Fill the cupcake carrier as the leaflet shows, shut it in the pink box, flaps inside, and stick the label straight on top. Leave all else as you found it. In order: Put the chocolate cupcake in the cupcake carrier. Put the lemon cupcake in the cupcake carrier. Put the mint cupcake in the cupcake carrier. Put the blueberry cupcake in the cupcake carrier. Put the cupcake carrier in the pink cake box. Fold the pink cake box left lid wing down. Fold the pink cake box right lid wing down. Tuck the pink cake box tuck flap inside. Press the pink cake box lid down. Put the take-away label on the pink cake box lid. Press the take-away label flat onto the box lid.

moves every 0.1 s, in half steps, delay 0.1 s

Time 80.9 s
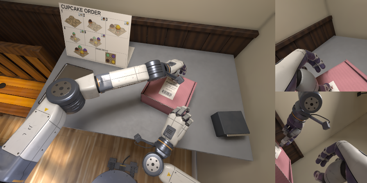C563 R547629292571545554507419559016t515531624i523562626m506562625r490540566l479539559e579621203 L550642348542591499443526422035t515479625i524428625m506429625r490460566l479461559e436601300

L475526513
L499524502
L500512500
L497498495t499500500
R501502504 L494486486
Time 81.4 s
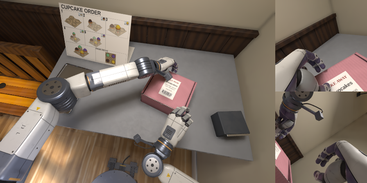C563 R547628292571545554506419559016t515531624i523562626m506562625r490540566l479539559e579621203 L544644350542591499442526423033t515477624i524428625m506429625r490460566l479461559e433602300

L481484461t500502501
L466492433e442498512
L455502422e434504509
L458506425t500499500e444508506
L473518452
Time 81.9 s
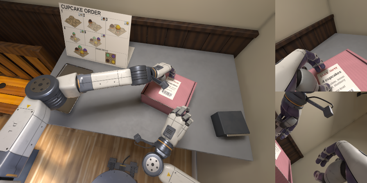C563 R547628292571545554506419559016t515531624i523562626m506562625r490540566l479539559e579621203 L537642336542591500443527422035t515479625i524428625m506429625r490460566l479461559e419602302

L488528478
L497522495
Lt500501500
L502512501
Lt499504500
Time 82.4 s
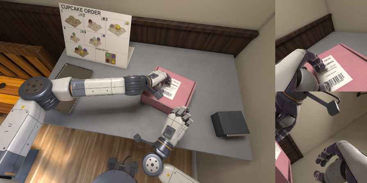C563 R547628292571545554506419559016t515531624i523562626m506562625r490540566l479539559e579621204 L534645332542591499443526422032t516475624i524428625m506429625r490460566l479461559e417604302

L502508501
L502492501t499505501
L499472502t499506501
L493440504t499503501
L478418504t500499500e481452507
L453416504
